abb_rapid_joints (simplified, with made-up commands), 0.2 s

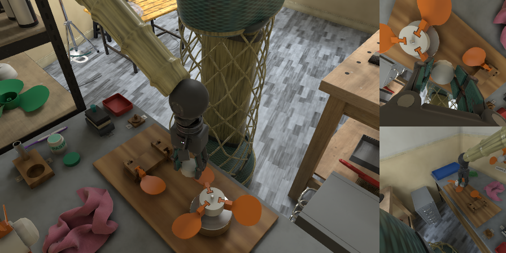R joints 101 -4 55 86 -74 -57 -101, 669 240 161, -1 -1 -100, 6 -100 1, 50. Torso joints 830. Base. Camera 1075 487 775, -61 -37 -70, -50 86 -1
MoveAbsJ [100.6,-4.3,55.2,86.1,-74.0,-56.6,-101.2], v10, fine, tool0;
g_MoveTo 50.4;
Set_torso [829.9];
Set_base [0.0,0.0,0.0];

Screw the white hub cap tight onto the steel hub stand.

MoveAbsJ [98.3,-5.1,57.7,83.1,-75.9,-59.4,-125.4], v150, fine, tool0;
g_MoveTo 40.8;
Set_torso [830.8];
